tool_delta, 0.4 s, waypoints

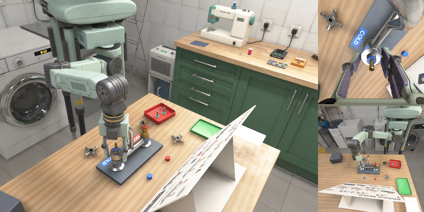R -109 593 581, 0 100 -1, 100 0 -1, 47. Base. Camera 681, 3 56 83, 100 -6 0

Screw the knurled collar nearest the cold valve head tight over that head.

R501504500500500435487 B500500500
